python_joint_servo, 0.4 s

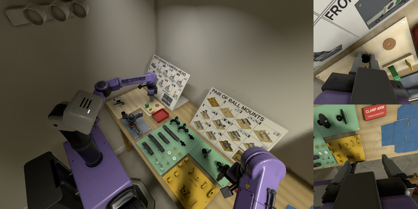R joints 169 68 41 98 56 150 142, 401 -409 228, 0 0 -100, 0 -100 0, 94. L joints 108 50 72 74 -43 -108 11, 592 355 16, 0 0 -100, -71 -71 0, 25. Torso joints 621. Base. Camera 102 -371 811, 42 57 -70, 79 -61 -2
right.servo_j([2.956, 1.184, 0.713, 1.708, 0.976, 2.623, 2.475])
right.gripper.move(0.094)
left.servo_j([1.880, 0.877, 1.256, 1.285, -0.756, -1.890, 0.194])
left.gripper.move(0.025)
torso.move(0.621)
base.move(0.000, 0.000, 0.000)

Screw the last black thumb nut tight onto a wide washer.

left.servo_j([2.029, 0.929, 1.228, 1.458, -0.646, -2.002, 0.554])
left.gripper.move(0.021)
